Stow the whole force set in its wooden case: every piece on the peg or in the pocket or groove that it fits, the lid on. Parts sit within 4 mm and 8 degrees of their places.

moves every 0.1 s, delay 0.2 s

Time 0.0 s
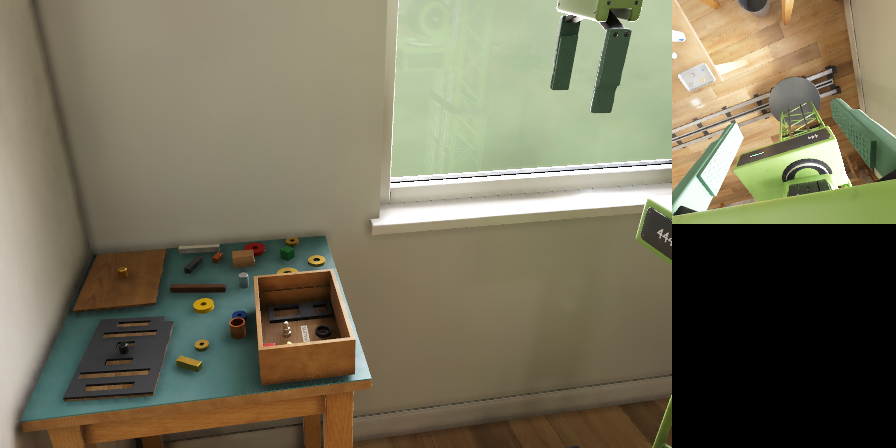C527 R578542420500600500496500600104e651390422

hold
B500498495
B500491483
B500483467
B500476452
B501471441
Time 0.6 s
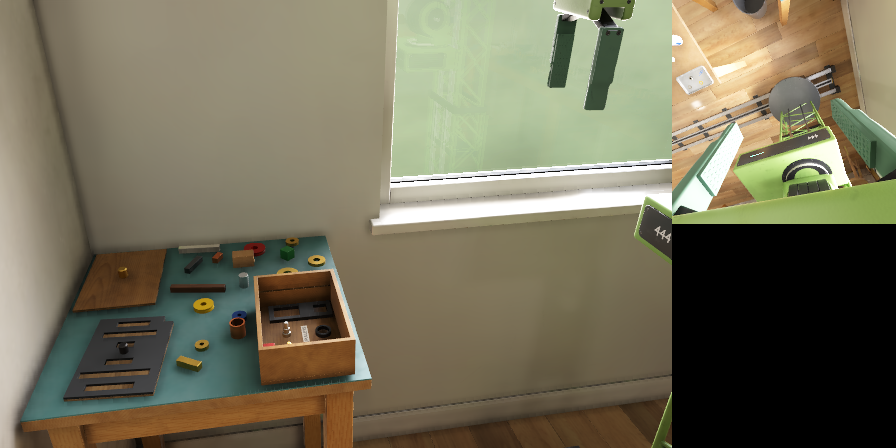C527 R578542429500600500502500600104e651390427

B503467435
B505467434
B506469438
B506474446
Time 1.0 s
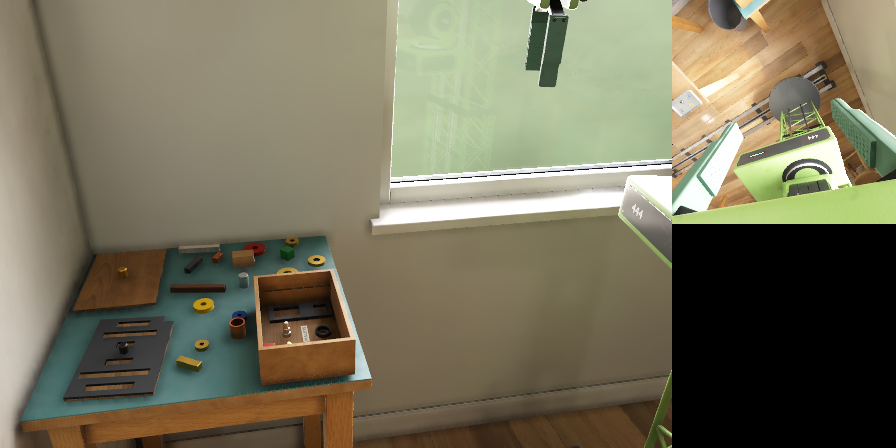C527 R578542462500600500521500598104e649390445

B506481458
B504488472
hold
hold
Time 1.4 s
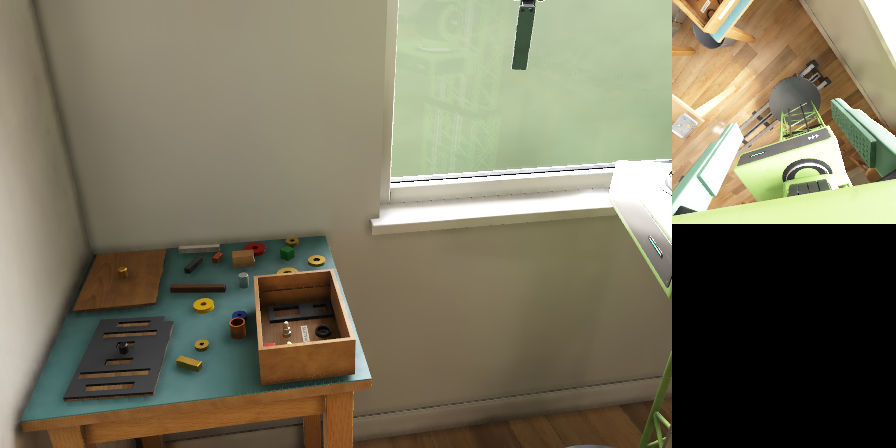C527 R580542484501600500534500594104e648390458

hold
hold
hold
hold
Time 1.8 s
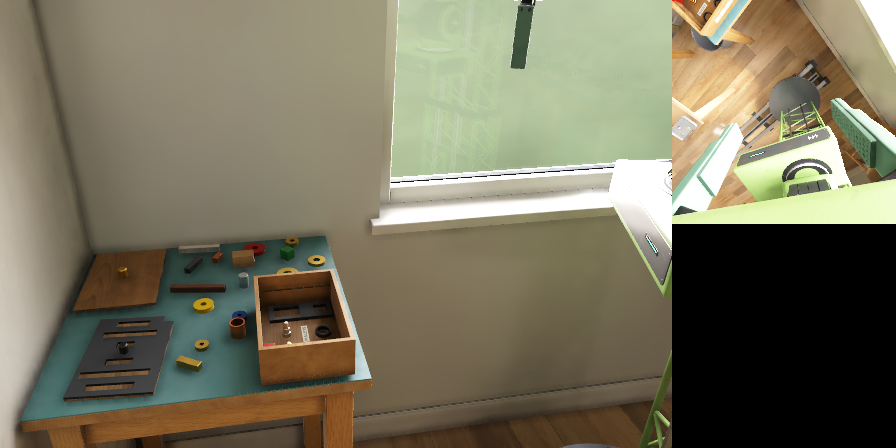C527 R580542484501600500534500594104e648390458

hold
R500503500e500503500
R500509500e500509500
R500515500e501516500
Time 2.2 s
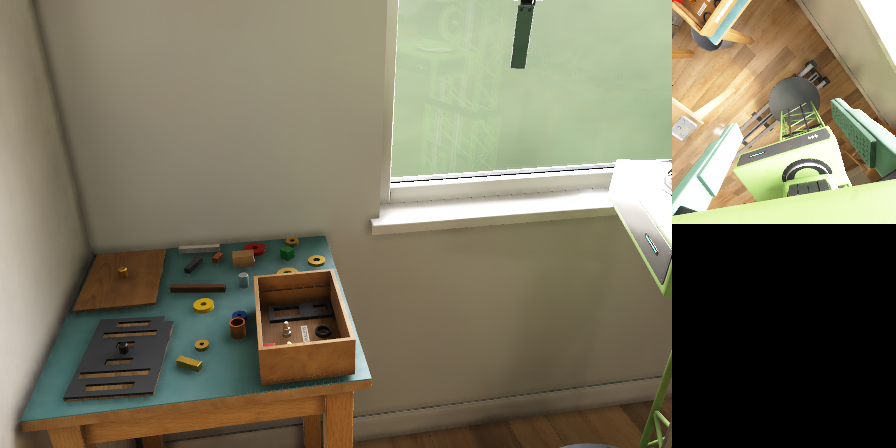C527 R580543484500600500534500594104e648390458

R500520500e500520500
R500525500e496521501
R500526500e494521502
R500522500e497520501
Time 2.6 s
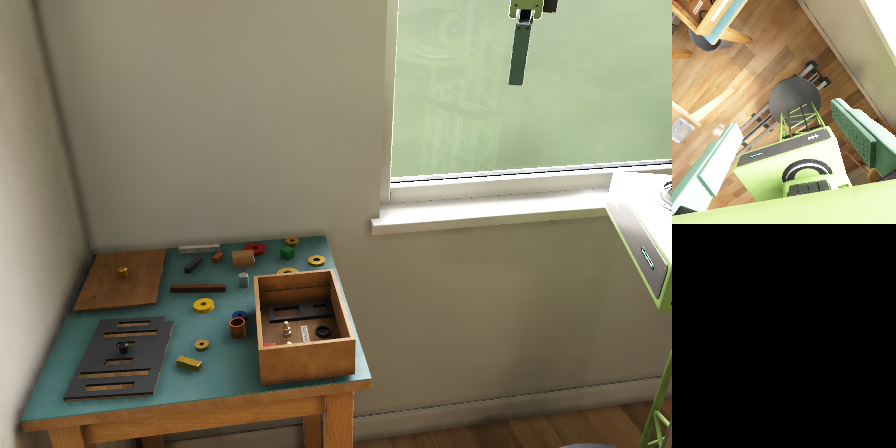C527 R580552484501600500534500594104e647398458

R500518500e501519500
R500518500e501520500
R500520500e500520500
R500521500e499520500
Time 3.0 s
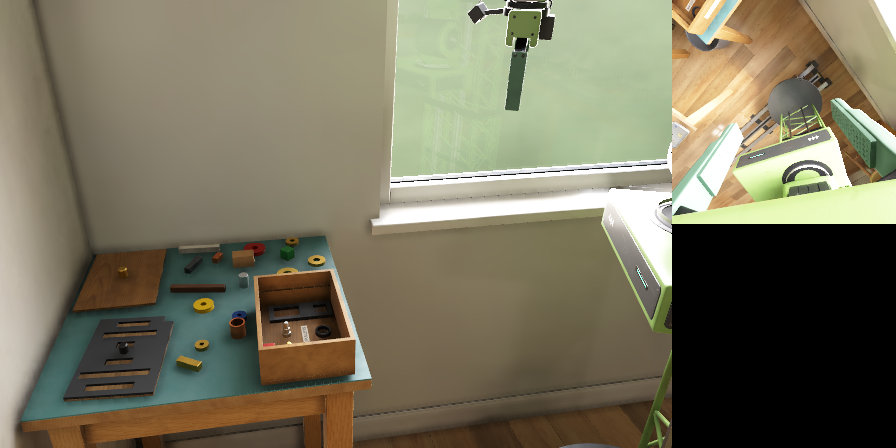C527 R580561484501600500534500594104e647407459

R500520500e500520500
R500519500e501520500
R500518500e502520499
R500520500e500520500
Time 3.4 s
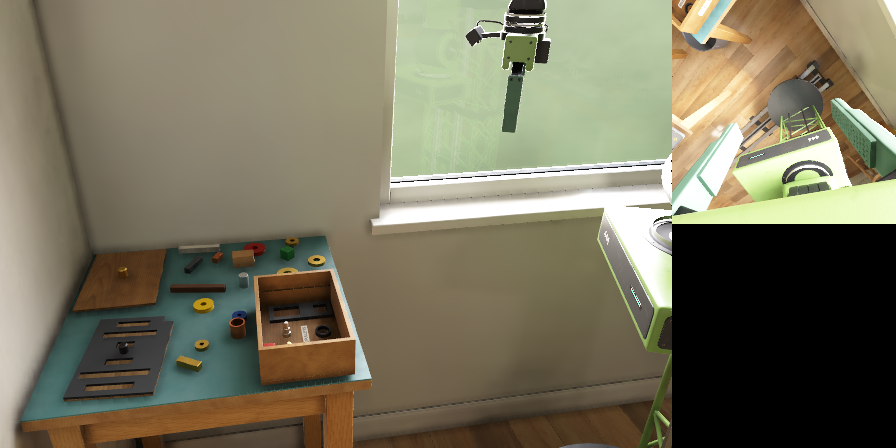C527 R580570484501600500534500594104e646416459

R500519500e501520500
R500519500e501520500
R500517500e503520499
R499513500e507519498
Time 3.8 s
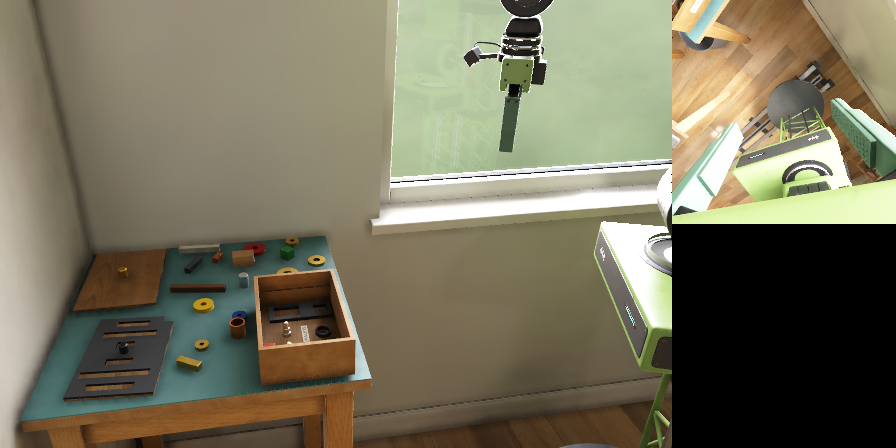C527 R580579484501600500534500594104e647425459

R500506500
hold
hold
hold
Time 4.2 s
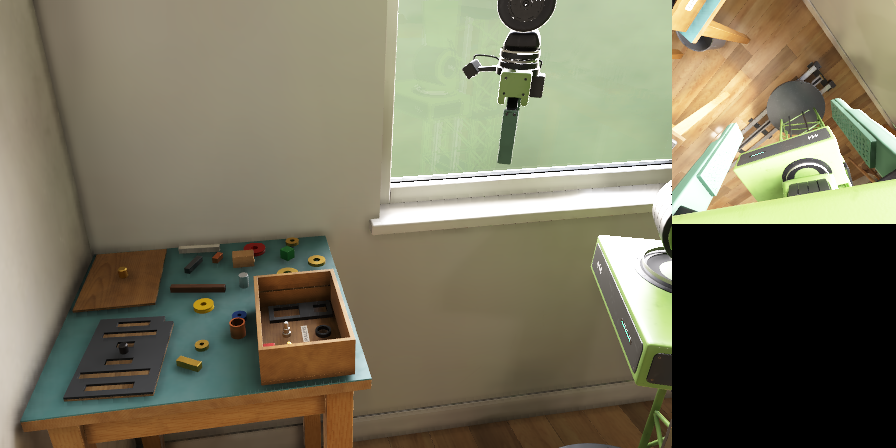C527 R580582484500600500534500594104e649430458

hold
R490500501500500500460
R478501503500499499460
R466502505499499498460
